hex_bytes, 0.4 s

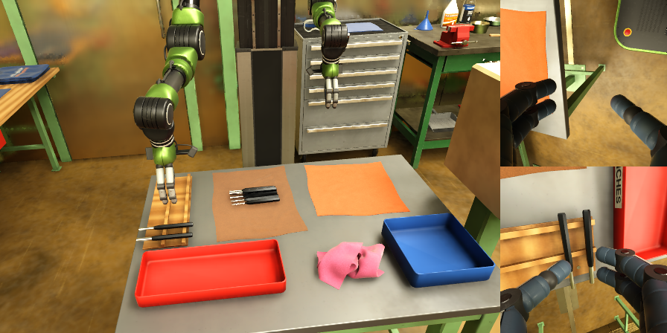R -233 583 778, 4 95 -32, 9 -32 -94, 25, tips 0 -22 145, 12 21 147, -12 20 147. L 267 542 1250, 0 95 -32, 3 32 95, 55, tips 0 37 146, 12 -36 147, -12 -36 147. Base. Camera 1560, -2 54 84, 100 4 0

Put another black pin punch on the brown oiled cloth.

7F378995974A7FB7FDDB88008177ED8007D27F18007E67F18008008008008008008FD800800800800800800800800800800800800
